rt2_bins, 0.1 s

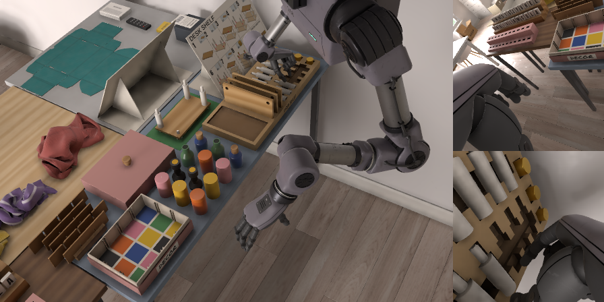R -95 -464 81, -22 50 -84, -82 -55 -11, 21, tips 15 21 125, 23 71 126, 5 43 74, -11 40 66, -27 38 60. L 333 301 322, -6 7 -100, -99 13 7, 96, tips 15 12 123, 26 -105 124, 5 -106 125, -16 -106 122, -40 -102 103. Base. Camera 564 931 1377, -17 -65 -75, -93 35 -9

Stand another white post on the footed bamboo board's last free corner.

0 128 129 125 128 128 128 200 128 128 128 128 128 128 128 128 128 128 128 128 128 128 128 128 128 128 128 128 128 0 128 128 128 128 128 128 128 128 128 128 128 128 128 128 128 128 128 128
